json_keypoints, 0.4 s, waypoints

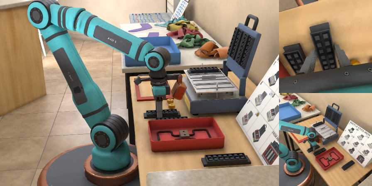R 301 -16 19, 0 0 -100, -41 91 0, 47. Camera 764 -1367 639, -35 87 -35, 93 36 -3
{"arm": {"points": [300.6, -16.3, 139.2, 314.7, -46.7, 19.3, 287.0, 14.0, 19.2]}}

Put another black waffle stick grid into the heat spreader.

{"arm": {"points": [301.6, -14.2, 156.0, 312.3, -37.5, 35.9, 290.5, 9.4, 36.0]}}
